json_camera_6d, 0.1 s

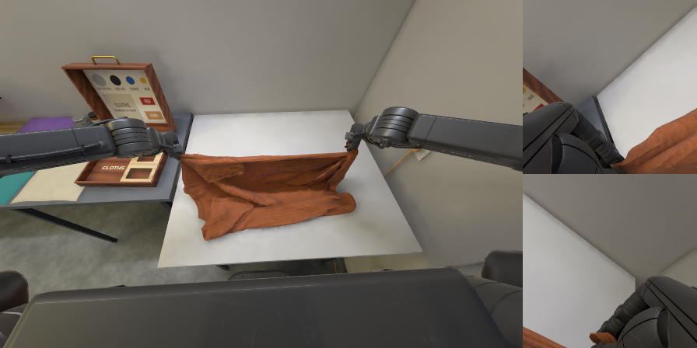R 294 -94 582, 0 52 85, 15 -84 52, 0, tips 14 28 105, 17 41 105, 3 40 106, -10 38 102, -24 75 92. L -266 -62 559, 0 53 85, 10 84 -53, 0, tips 12 -30 105, 17 -42 105, 3 -37 104, -11 -38 102, -23 -40 92. Base. Head -3 56. Camera 1426, 0 -56 -83
{"right": {"position": [0.294, -0.094, 0.582], "rotation": [-0.989, -0.124, 0.081, 0.148, -0.844, 0.516], "gripper": 0.000, "thumb": [0.014, 0.028, 0.105], "index": [0.017, 0.041, 0.105], "middle": [0.003, 0.040, 0.106], "ring": [-0.010, 0.038, 0.102], "little": [-0.024, 0.075, 0.092]}, "left": {"position": [-0.266, -0.062, 0.559], "rotation": [0.995, -0.082, 0.057, 0.100, 0.845, -0.526], "gripper": 0.000, "thumb": [0.012, -0.030, 0.105], "index": [0.017, -0.042, 0.105], "middle": [0.003, -0.037, 0.104], "ring": [-0.011, -0.038, 0.102], "little": [-0.023, -0.040, 0.092]}, "base": [0.000, 0.000, 0.000], "head": [-0.052, 0.980]}

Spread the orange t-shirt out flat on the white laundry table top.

{"right": {"position": [0.295, -0.094, 0.583], "rotation": [-0.989, -0.122, 0.081, 0.147, -0.844, 0.516], "gripper": 0.000, "thumb": [0.014, 0.050, 0.097], "index": [0.016, 0.030, 0.100], "middle": [0.004, 0.034, 0.102], "ring": [-0.010, 0.039, 0.102], "little": [-0.023, 0.075, 0.092]}, "left": {"position": [-0.266, -0.062, 0.559], "rotation": [0.995, -0.082, 0.056, 0.099, 0.845, -0.526], "gripper": 0.000, "thumb": [0.015, -0.050, 0.097], "index": [0.016, -0.031, 0.100], "middle": [0.004, -0.035, 0.103], "ring": [-0.011, -0.038, 0.102], "little": [-0.023, -0.040, 0.092]}, "base": [0.000, -0.002, 0.000], "head": [-0.052, 0.980]}
